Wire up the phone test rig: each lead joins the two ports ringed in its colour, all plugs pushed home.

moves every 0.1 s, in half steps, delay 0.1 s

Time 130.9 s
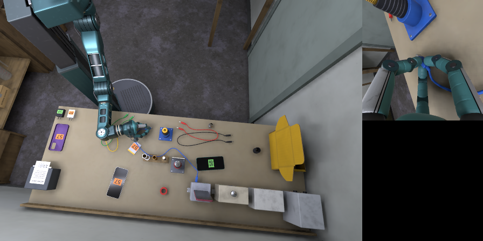C572 R450761324572567518435574483006t500490651i510506652m489506651e392732376

R500474500i492496496
R500480500i492496496
Ri492496496
Ri492496496
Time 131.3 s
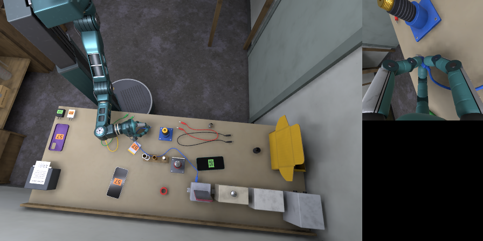C572 R450756324572567518435574483006t500490651i510506652m490506651e392732376

Ri492496496
Ri492496496
R500494502t500505497i488494493m511495494
R500482502t500506497i487494492m513494493
R500464500i487494492m513494493
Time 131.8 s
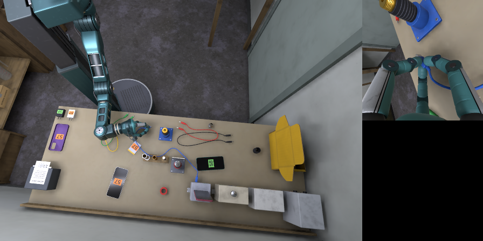C572 R450755324572567518435574483005t500490651i510506651m490506651e392732376

R498440496i487494493m513494493
R484424489500502498500i486494493m513494493
R463418475502508494500i486494493m513494493
R447422462502514492500i486494492m513494493
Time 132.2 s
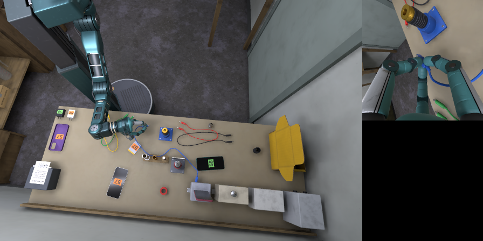C572 R448742322572567517435574484005t500491650i509505652m490506651e391730375

R436430456502518490500i486494492m513494493
R438440456502518490500i486494491m513494492
R447452462502516492500i486494491m514494492
R459464471500512494500i486495492m514494492
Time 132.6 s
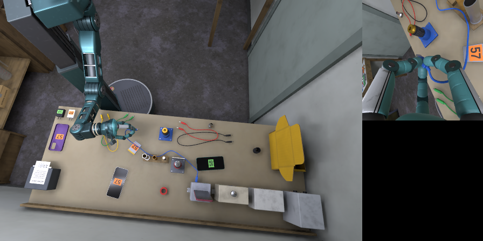C572 R435727313578561509439579493005t500491650i509505652m490506651e383725370

R473478481500508496500t500504498i486495492m514494492
R486488488500504498500i486495492m514494492
R496494496500502498500i486495492m514494492
R500498500i485495492m514495492
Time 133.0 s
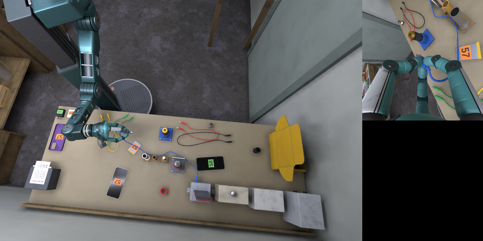C572 R430723309580559505441581496005t500491650i509505651m490506651e379722369

Ri485495491m514495492
Ri485495491m514495492
Ri485495491m514495492
Ri485495491m514495492 B501500498
Ri485495492m514495492 B506500495
Ri485495492m514495492 B512500490
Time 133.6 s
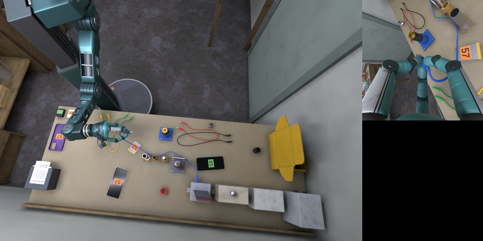C572 R430723309581559504441581497005t500491650i509505651m490506651e379722369

Rt500503499i485495492m514495492 B519500484
Ri485495491m515495492 B525499478
R502500500i484495491m515495492 B532499473
R500500500i484495491m515495492 B538499470
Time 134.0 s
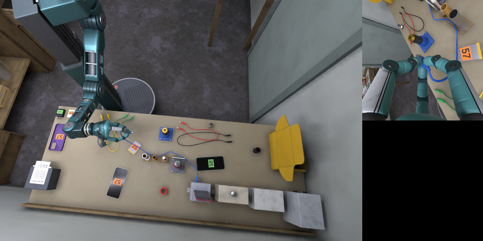C572 R432723309581559500441581500005t500491651i509505651m490506651e383722371

Ri484495491m515495492 B543499466
Ri484496491m514495492 B548498460
Ri484496491m515495492 B552498455
R500500500i484496491m515495492 B557497452
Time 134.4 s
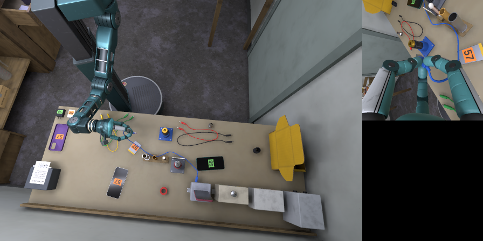C572 R436723309580559491442581506005t500491651i509505651m490506651e394722376

Ri484496491m515495492 B561497449
Ri484496491m515495492 B565497447
Ri484496491m515495492 B567497445
Rt500503499i484496491m515495492 B570496441
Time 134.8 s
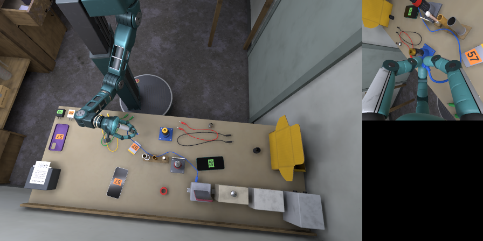C572 R441723308578559479443581515005t500491651i509505651m490506651e409722381

Ri484496491m515495492 B572496439
Ri484496491m515495492 B573496439
Ri484496491m515495492 B573496439
Ri484496491m515495492 B574495439
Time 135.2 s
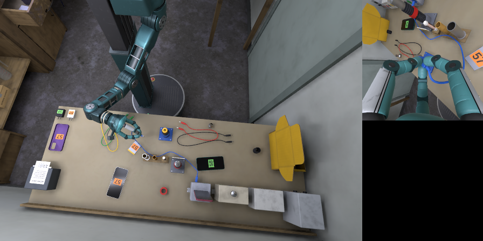C572 R447723307573559465447581525005t500491651i509505651m490506651e429722383

Ri483496491m515495492 B573495439
Rt500502499i483496491m515495492 B572496441
Ri483496491m515495492 B571496443
Ri484496491m515495492 B568496444
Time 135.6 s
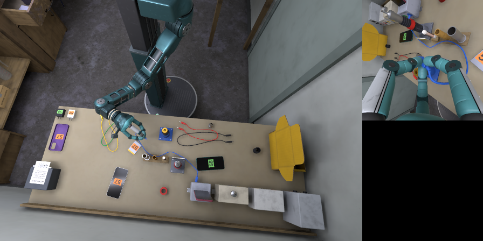C572 R453723304565559452452581535005t500490651i509505651m490506651e449722383

Ri484496491m515496492 B566496445
Ri483496491m515495492 B562496449
Ri483496491m515495492 B559497452
Ri483496491m515496492 B554497457
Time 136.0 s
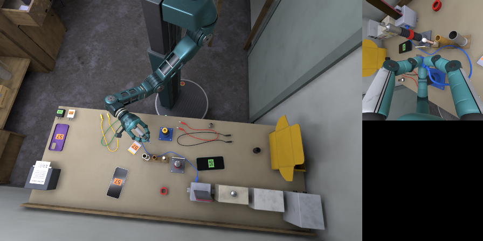C572 R457723300556559442459581542005t500490651i509505651m490506651e467722379

Ri483496491m515496492 B550497460
Ri483496491m515496492 B544498463
Ri483496490m515496491 B539498469
R498500500i483496490m515496491 B533498474
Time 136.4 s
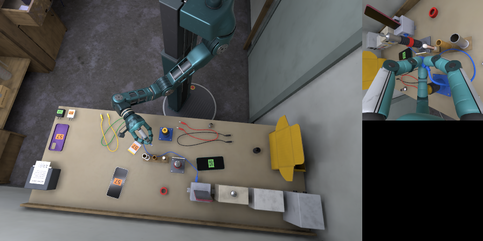C572 R460723297549559435464581547005t500490651i509505651m490506651e480722374

Ri483496491m515496492 B528499480
Ri484496491m515496492 B521499487
R500500500i484496491m515496492 B515499491
Ri484496491m515496492 B508499494
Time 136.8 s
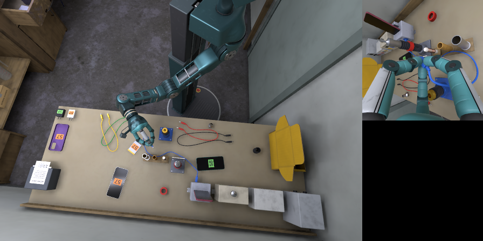C572 R461723295544559433467581549005t500490651i509505651m490506651e487722370

Ri484496491m515496492
Ri484496491m515496492
Ri484496491m515496492
Ri484496491m515496492
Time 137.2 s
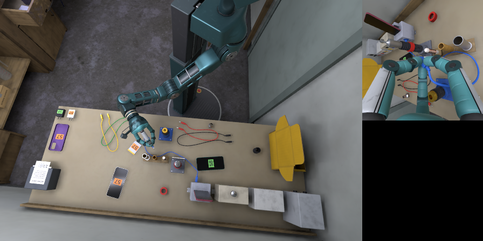C572 R462723295544559432468581549005t500490651i509505651m490506651e488722369

Ri484496491m515496492
Ri484496491m515496492
Ri484496491m515496492
Ri484496491m515496492
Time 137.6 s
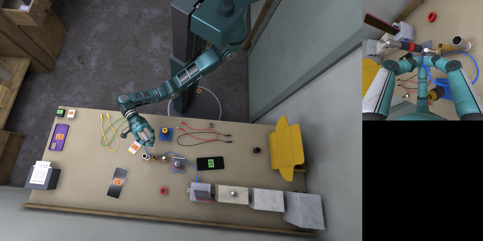C572 R462723295544559432468581549005t500490651i509505651m490506651e488722369

Ri484496491m515496492
Ri484496491m515496492
R500498500i484496491m515497492 B500500500
R500490500i484496491m515497492e500490500
R500482500i484496491m515497492e500482500
R500484500i484496491m515497492e500484500
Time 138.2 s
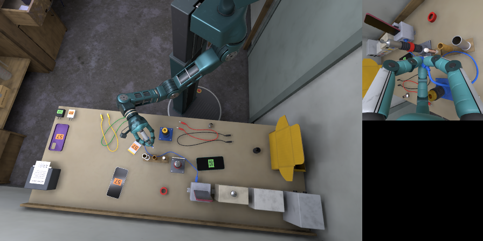C572 R461722295544559432468581549005t500490651i509505651m490506651e488721369

Ri484496491m515497492
Ri484496491m515497492
Ri484496491m516497492
Ri484496491m516497492
Ri484496491m515497492
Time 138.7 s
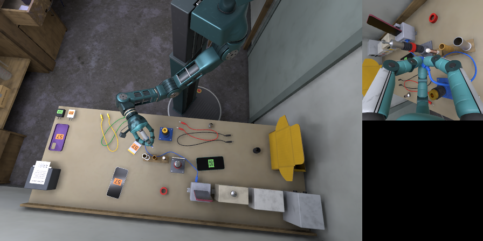C572 R461720295544559432468581549005t500490651i509505651m490506651e488719369

R506498502t499506497i478493486m522493486
R518498501500500504500t499508496i476492485m524492485
R538498503498502508500i476492484m524492484
R562498504496504514500i476492484m524492485
R584498505495506520500i476492484m524492485
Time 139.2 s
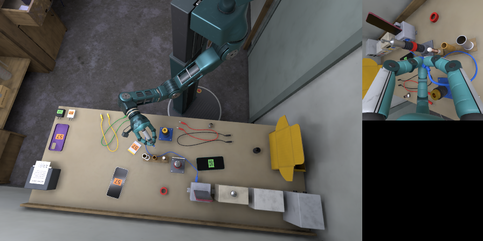C572 R465720295542560432466580549004t500491651i509505651m490506651e491723369

R602496505493508526500i476492484m524493485
R608496504493508530500i476492483m523493485
R606498500493508534500i475492483m523493485
R602502495491510534500i476493484m523493485
